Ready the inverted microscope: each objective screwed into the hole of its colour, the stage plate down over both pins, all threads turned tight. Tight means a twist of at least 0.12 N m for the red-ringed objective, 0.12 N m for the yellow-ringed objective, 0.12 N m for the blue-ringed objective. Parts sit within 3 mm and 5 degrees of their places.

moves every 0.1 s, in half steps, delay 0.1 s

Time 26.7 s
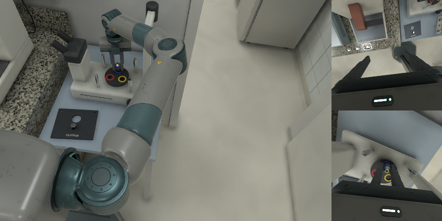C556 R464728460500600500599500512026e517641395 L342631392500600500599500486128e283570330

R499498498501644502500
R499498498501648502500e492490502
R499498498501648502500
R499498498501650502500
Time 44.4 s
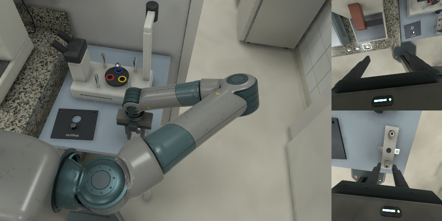C556 R490743377500600500599500488043e565638360 L342631392500600500599500486128e283570330

R501540498
R501526498
R499514498
hold
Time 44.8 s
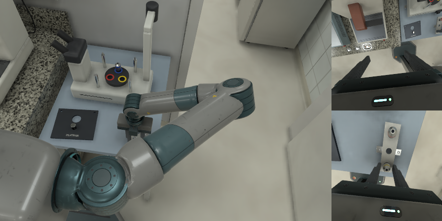C556 R490750377500600500599500488043e564644361 L342631392500600500599500486128e283570330

hold
R499500498500500500460
R499498498500500500460
R499498498500500500469
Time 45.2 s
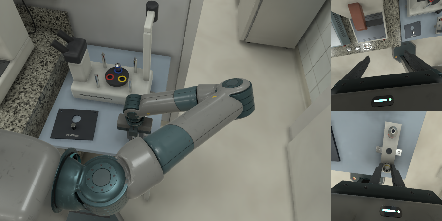C556 R490750377500600500599500488031e564645361 L342631392500600500599500486128e283570330

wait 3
R501488498
R501476498e500480500
R501452498e501462498 Le503500505
R500428500
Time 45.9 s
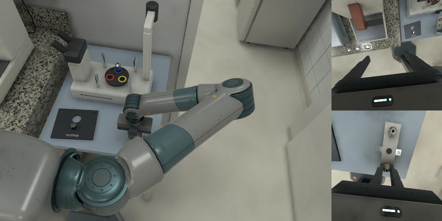C556 R490749377500600500599500488024e564644361 L342631392500600500599500486128e283570330

R499398502500494500500
R496376509500488500500
R492366525499480498500
R487366543499474498500e487406499
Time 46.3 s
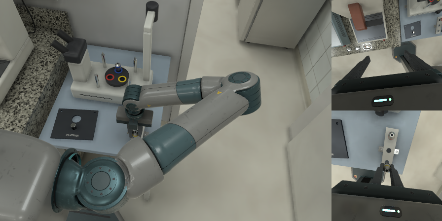C556 R490735378499600501600501490024e565634358 L342631392500600500599500486128e283570330

R481380567499470498500e474410513
R474396588500470500500
R469420608500470500500
R464442621500468500500
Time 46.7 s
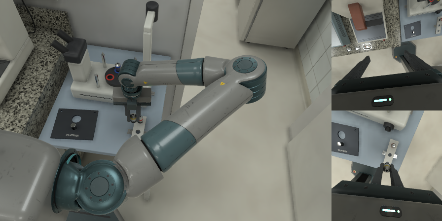C556 R488717385500600500600500503024e562619359 L342631391500600500599500486128e283570330

R463464632500468500500e434484565
R462480636500468500500e428496571
R462490638502468499500e424504572
R460494639502468499500e423512570
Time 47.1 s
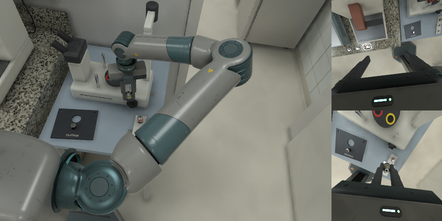C556 R481708407500600499597500523024e552616369 L342631392500600500599500486128e283570330

R462498638502468501500e419518569
R462502638502468501500
R466514629504468501500
R470530613504470499500
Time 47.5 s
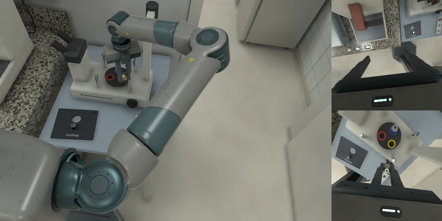C556 R475707427500600498592501538024e540618380 L342631392500600500599500486128e283570330

R478546582504474499500
R488554549504480499500
R497548521
R502534506502494499500
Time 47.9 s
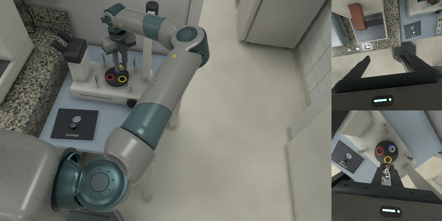C556 R470713446500600499584501554024e529625388 L342631392500600500599500486128e283570330

hold
R501506498
hold
R501500498
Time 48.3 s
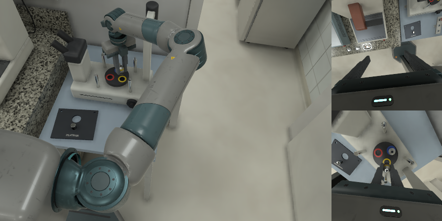C556 R470718447500600500583500556024e528627389 L342631391500600500599500486128e283570330

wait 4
R503498497
hold
hold
R501510496
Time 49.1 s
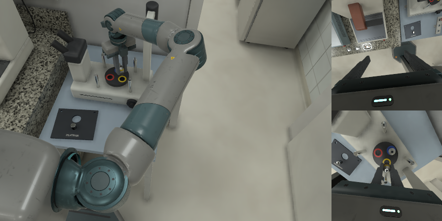C556 R470718447500600500583500556024e528628389 L342631392500600500599500486128e283570330

R501522496
R501538496
R501544498
R501538498502500501500
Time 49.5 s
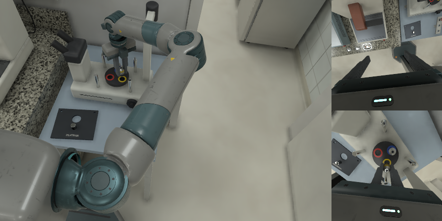C556 R470721447500600499583500556024e528630389 L342631392500600500599500486128e283570330

R501528498
R501518498e497510503
R503512497500506500500e493504504
R501506498500544500500e491498504
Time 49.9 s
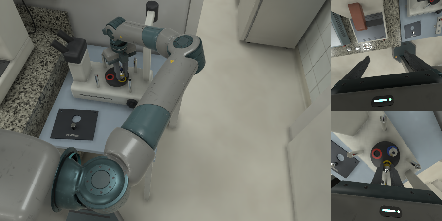C556 R470727447500600500583500556024e528633390 L342631392500600500599500486128e283570330

R501502498500586500500
R501500498500620500500
R501500498500634500500
R501500498500640500500e492488502
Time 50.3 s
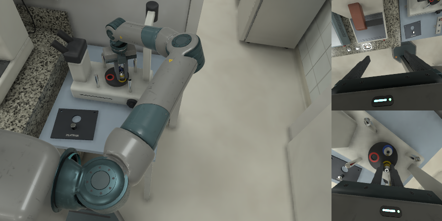C556 R470728447500600500597500523024e528632390 L342631391500600500599500486128e283570330

R501500498500642500500
R501500498500642500500
R501500498500640500500e490488503
R501500498501640502500
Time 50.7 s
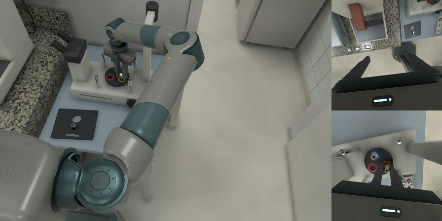C556 R470728447500600500585500447024e527630390 L342631392500600500599500486128e283570330

R501500498501642502500
R501500498501642502500e488482503
R503500497501642502500
R503500497501642502500
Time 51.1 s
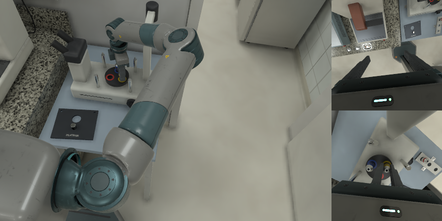C556 R470728447500600500532500405024e525627390 L342631392500600500599500486128e283570330

R503500497500642500500
R503500497500642500500
R501500498500640500500e484480502
R501500498500640500500
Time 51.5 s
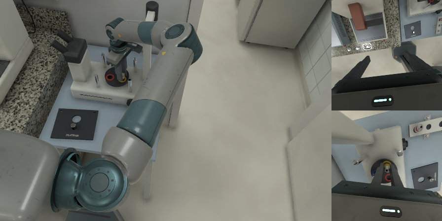C556 R470728447500600500446500416024e524624391 L342631392500600500599500486128e283570330

R501500498500640500500
R503498497500642500500
R503496497500642500500e478474504
R503494495500642500500
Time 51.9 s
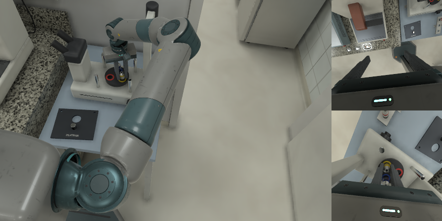C556 R470728447500600500405500469024e521620391 L342631392500600500599500486128e283570330

R503494495500642500500
R501492496500642500500
R501490496500634500500
R501490496500596500500
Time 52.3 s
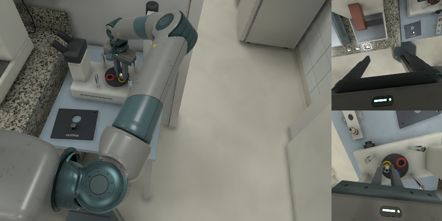C556 R470728447500600500416500555024e518615391 L342631392500600500599500486128e283570330

R501490498500554500500
hold
hold
hold
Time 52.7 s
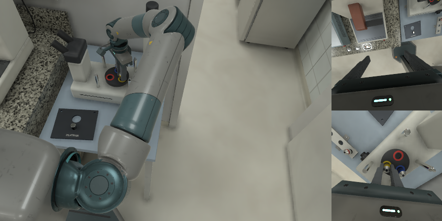C556 R470728447500600500446500584024e516613391 L342631392500600500599500486128e283570330

hold
R501492496500456500510e529536499
R501494496500412500507e543556497
R503496497502376499500
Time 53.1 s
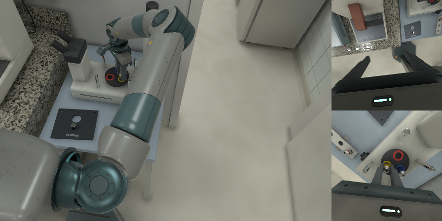C556 R470728447500600500444500583029e516614391 L342631392500600500599500486128e283570330

R504504499502364499500
R502504501500362500500
R500502500500360500500
R502498499500360500500
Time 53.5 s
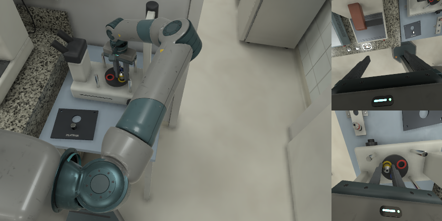C556 R470728447500600500403500526031e522622391 L342631392500600500599500486128e283570330

R501498496500360500500
R501498498500360500500e506520500
R501498498500360500500
R501500498500360500500
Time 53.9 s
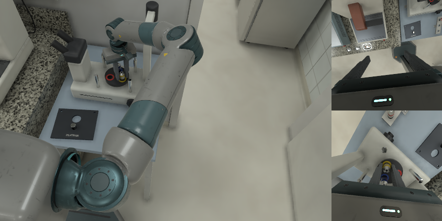C556 R470728447500600500414500450031e525626390 L342631392500600500599500486128e283570330

R501498498500362500500
R501498498500362500500
R501498498500360500500e506516498
R501500498500360500500
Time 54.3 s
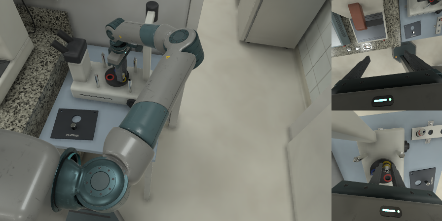C556 R470728447500600500465500407031e526629390 L342631392500600500599500486128e283570330

R501498498500360500500
R501498498500360500500
R501498498500360500500
R501498498500360500500e499512502
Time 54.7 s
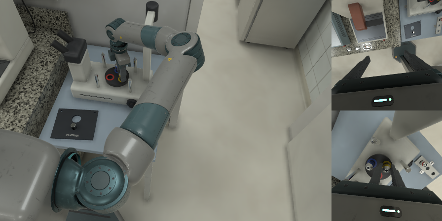C556 R470728447500600500550500413031e527631390 L342631392500600500599500486128e283570330

R501498498500360500500
R502498499500360500500
R501498498500360500500
R501498498500362500500
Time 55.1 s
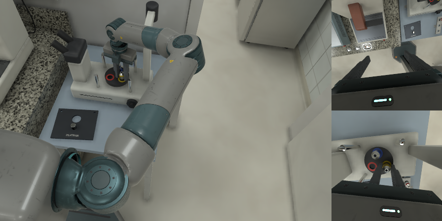C556 R470728447500600500596500474031e528633390 L342631392500600500599500486128e283570330

R501498498500376500469e500508500
R501498498500448500500
R501498498502532499500
R501498498500598500500
